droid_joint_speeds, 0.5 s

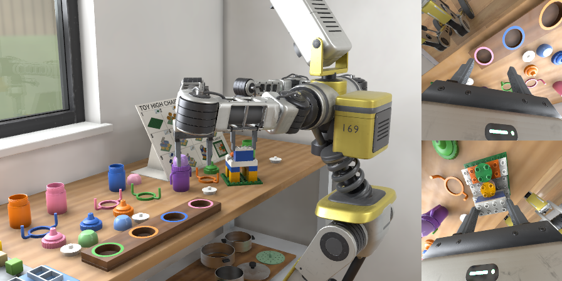R joints 86 27 -83 113 -91 96 128, 367 -58 134, 0 0 -100, -68 -73 0, 63. L joints 117 79 -108 132 -80 93 10, 309 291 169, 0 0 -100, 68 73 0, 75. Torso joints 375. Base. Camera -529 1320 545, 59 -78 -23, -80 -60 0

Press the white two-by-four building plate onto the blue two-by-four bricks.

[0.03, 0.00, 0.02, 0.02, 0.02, 0.02, 0.02, 0.32, 0.00, 0.00, 0.00, 0.01, 0.00, 0.00, 0.00, 0.32, 0.001, 0.000, 0.000, 0.000]
